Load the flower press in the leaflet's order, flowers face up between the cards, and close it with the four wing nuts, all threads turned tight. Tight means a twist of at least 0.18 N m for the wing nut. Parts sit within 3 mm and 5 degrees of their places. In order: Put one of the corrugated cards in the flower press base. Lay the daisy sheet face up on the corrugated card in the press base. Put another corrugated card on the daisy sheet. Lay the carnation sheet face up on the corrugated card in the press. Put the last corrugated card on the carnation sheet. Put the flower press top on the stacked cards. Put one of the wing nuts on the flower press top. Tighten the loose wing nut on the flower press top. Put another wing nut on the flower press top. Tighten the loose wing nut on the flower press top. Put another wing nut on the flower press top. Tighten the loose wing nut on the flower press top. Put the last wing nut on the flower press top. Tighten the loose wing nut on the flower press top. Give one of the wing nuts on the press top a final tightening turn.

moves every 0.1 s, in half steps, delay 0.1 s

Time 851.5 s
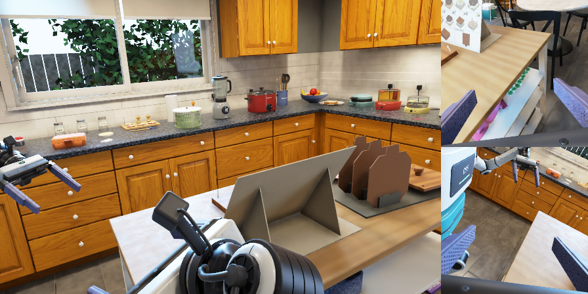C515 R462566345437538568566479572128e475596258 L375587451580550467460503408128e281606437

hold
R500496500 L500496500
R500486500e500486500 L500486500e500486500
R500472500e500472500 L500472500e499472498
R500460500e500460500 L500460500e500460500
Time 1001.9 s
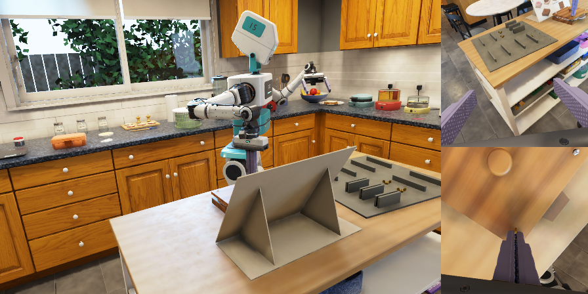C515 R523615536500600500425500566002e470549588 L652554732496550414400503506128e606572816

R500500500500618500500e498510504
R500500500500616500500
R500500500500616500500
R500500500500618500500e502504499
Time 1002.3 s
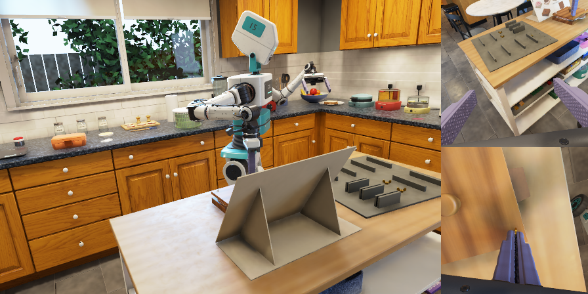C515 R524615536500600500504500600002e469550588 L652554732496550414400503506128e606571816

R500500500500618500500
R500500500500616500500e499510503
R500500500500616500500
R500500500500618500500
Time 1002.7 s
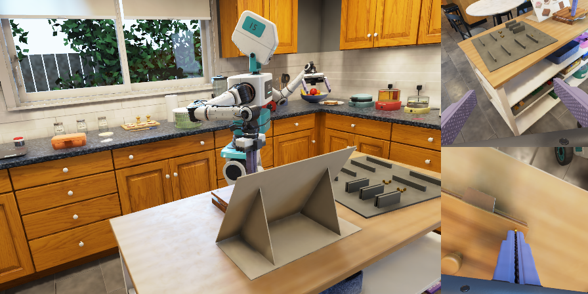C515 R523615536500600500586500551002e470552588 L652554732496550414400503506128e606571816

R500500500500618500500e498510504
R500500500499616498500
R500500500499616498500
R500500500500618500500e499508503
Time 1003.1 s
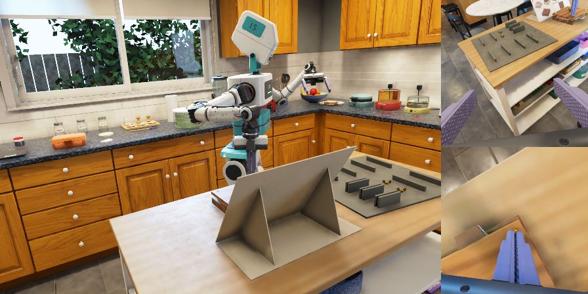C515 R523615536500600500594500465002e470553588 L652554732496550414400503506128e606572816

R500500500500618500500
R500500500500616500500
R500500500500616500500e499510503
R500500500500618500500
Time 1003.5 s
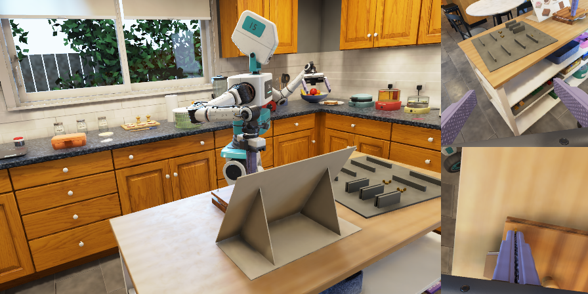C515 R523615536500600500532500405002e470554588 L652554732496550414400503506128e606571816

R500500500500610500500
R500500500500568500500
hold
hold
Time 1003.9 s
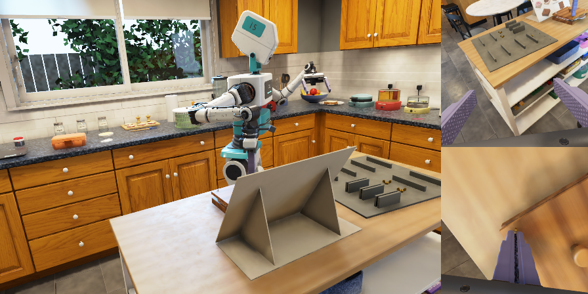C515 R523615536500600500480500402002e470555588 L652554732496550414400503506128e606571816

hold
R500500500498500501538
hold
R500500500500500500500
hold
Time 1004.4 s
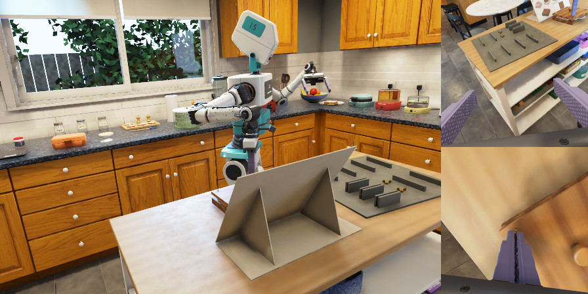C515 R523615536500600500480500402002e470554588 L652554732496550414400503506128e606571816

hold
hold
R500500500500474500500e502504499
R500500500500426500500
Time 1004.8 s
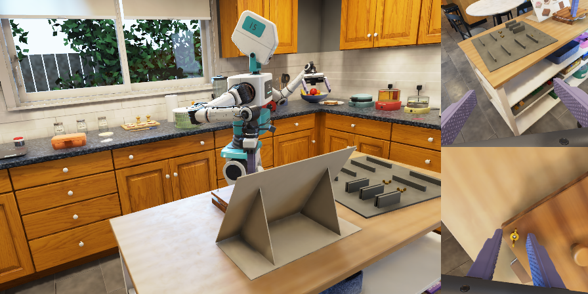C515 R523615536500600500480500402040e470554588 L652554732496550414400503506128e606571816

R500500500500394500500e498498501
R500500500500384500500
R500500500500384500500e498496501
R500500500500384500500
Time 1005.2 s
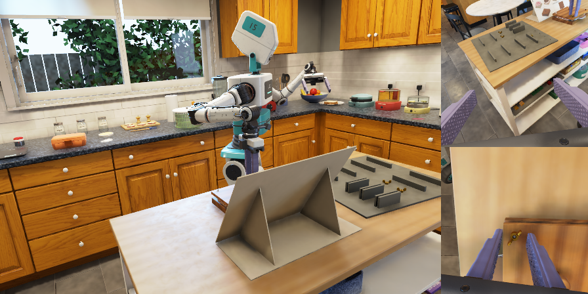C515 R523615536500600500557500418040e470554588 L652554732496550414400503506128e606571816

R500500500500384500500e498496501
R500500500500382500500
R500500500500382500500e501492497
R500500500500384500500
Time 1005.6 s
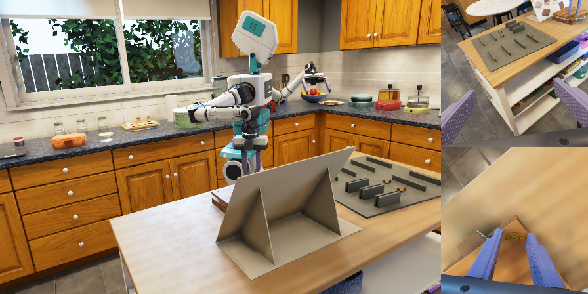C515 R523615536500600500598499481040e469553588 L652554732496550414400503506128e606571816

R500500500500384500500e500500500
R500500500500384500500
R500500500500384500500
R500500500498382501500e502492496
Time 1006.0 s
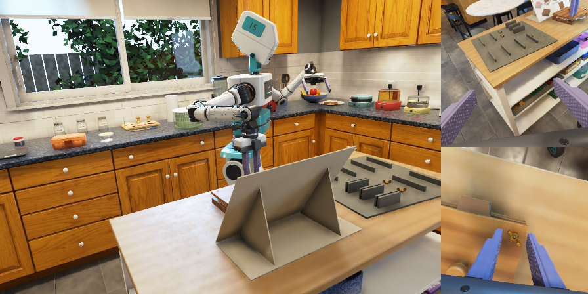C515 R523615536501600500569499572040e469551588 L652554732496550414400503506128e606571816

R500500500498382501500
R500500500500384500500e500500500
R500500500500384500500
R500500500500384500500e500498500
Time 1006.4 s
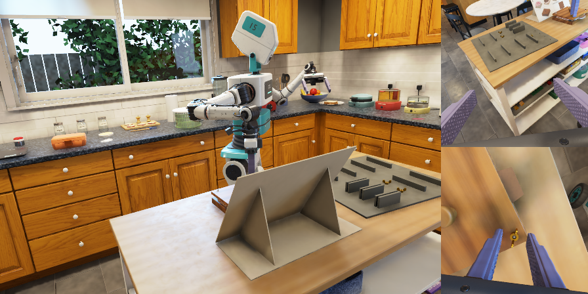C515 R523615536500600501487500599040e469550588 L652554732496550414400503506128e606571816

R500500500500382500500
R500500500500382500500
R500500500500384500500e498498501
R500500500500384500500
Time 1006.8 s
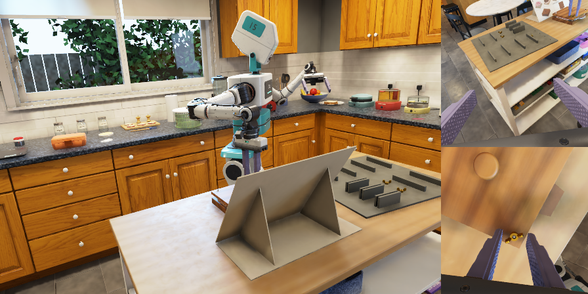C515 R523615536500600501421499561040e470549588 L652554732496550414400503506128e606571816

R500500500500384500500e500500500
R500500500499384498500
R500500500499410498460
R500500500500456500500
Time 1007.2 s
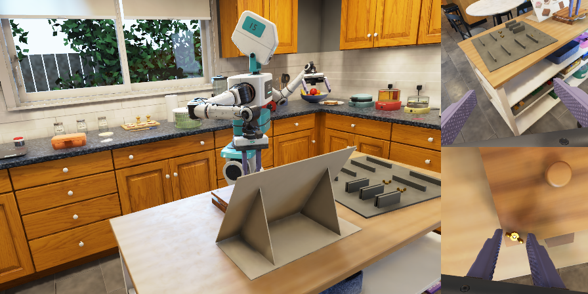C515 R523615536500600500405500469040e469548588 L652554732496550414400503506128e606572816

hold
hold
hold
hold
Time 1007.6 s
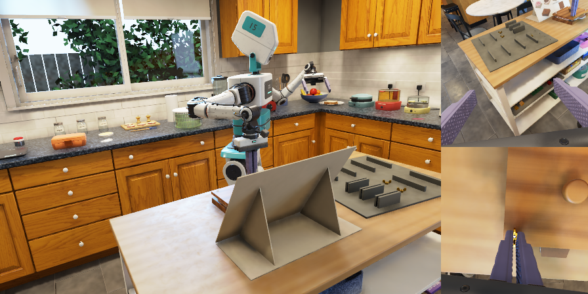C515 R523615536500600500409500459002e469548588 L652554732496550414400503506128e606572816

hold
hold
R500500500500526500500e502504499
R500500500500574500500
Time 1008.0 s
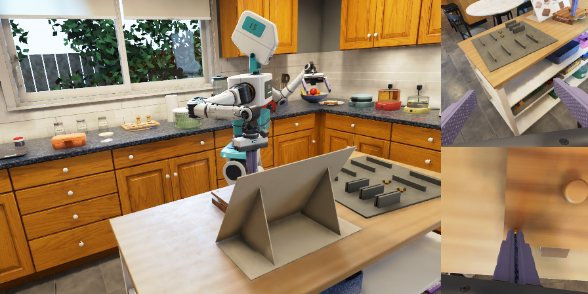C515 R523615536500600500406500466002e469548588 L652554732496550414400503506128e606571816

R500500500500606500500e502504499
R500500500500616500500
R500500500500616500500e502506499
R500500500500616500500
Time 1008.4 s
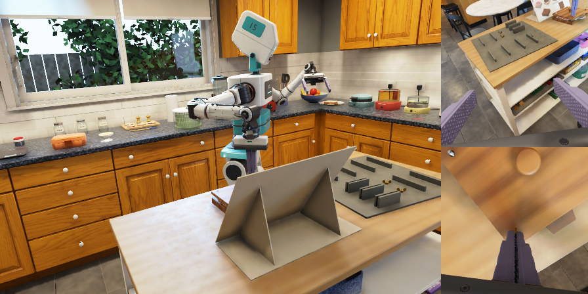C515 R524615536500600500408500538002e469548588 L652554732496550414400503506128e606571816

R500500500500618500500e502506499
R500500500500618500500
R498500501500616500500e499510503
R498500501500616500500
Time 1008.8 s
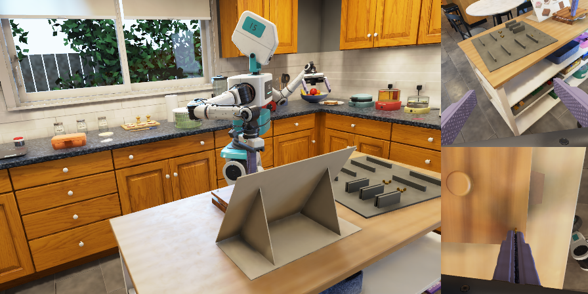C515 R524615536500600500482500598002e469550588 L652554732496550414400503506128e606571816

R498500501502618499500
R498500501502618499500e502506499
R498500501500616500500
R498500501500616500500e499510503
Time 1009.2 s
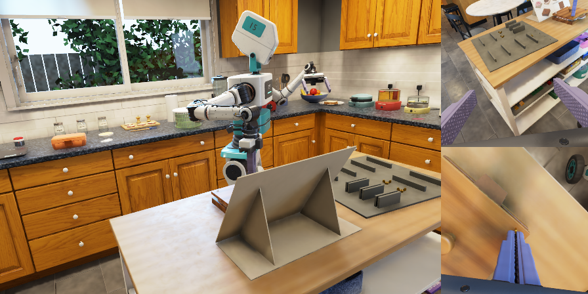C515 R524615536500600500565500576002e469551588 L652554731496550414400503506128e606572816

R498500501500618500500
R498500501502618499500
R498500501500616500500e502506499
R498500501500616500500
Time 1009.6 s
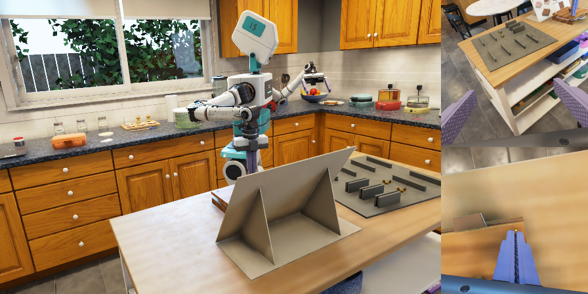C515 R523615536500600500600500497002e470552588 L652554732496550414400503506128e606572816

R500500500500618500500e499510503
R500500500500618500500
R500500500500616500500e499510503
R500502500500616500500
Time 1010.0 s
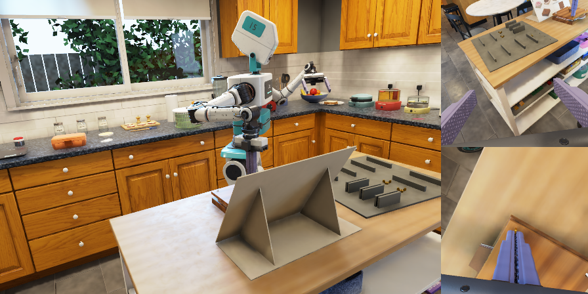C515 R523615536500600500561500421002e470554588 L652554732496550414400503506128e606572816

R500502500500618500500
R500502500500618500500e499508503
R500502500500590500500
R500500500500542500500
